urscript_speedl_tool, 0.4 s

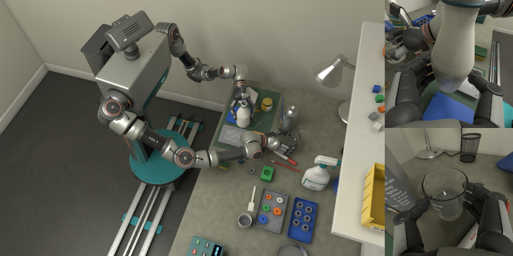R 364 1495 851, 91 38 16, 17 1 -99, 64, tips 0 -44 145, 23 36 147, 0 37 147, -23 35 147. L 137 1423 967, 4 43 -90, -100 1 -5, 59, tips 0 42 145, 23 -32 146, 0 -35 146, -23 -34 147. Base. Camera 1551, -7 84 54, 100 9 0

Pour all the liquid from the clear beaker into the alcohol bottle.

speedl(in_tool([0.067, -0.006, -0.066, 0.00, -0.05, -0.13]), a=5) # right
rq_move(155) # right
set_thumb([0.000, 0.000, 0.000]) # right
set_index([0.000, 0.000, 0.000]) # right
set_middle([0.000, 0.000, 0.000]) # right
set_ring([0.000, 0.000, 0.000]) # right
speedl(in_tool([0.000, 0.000, 0.000, 0.00, 0.00, 0.00]), a=5) # left
rq_move(166) # left
set_thumb([0.000, 0.000, 0.000]) # left
set_index([0.000, 0.000, 0.000]) # left
set_middle([0.000, 0.000, 0.000]) # left
set_ring([0.000, 0.000, 0.000]) # left
set_base([0.000, 0.000, 0.000])
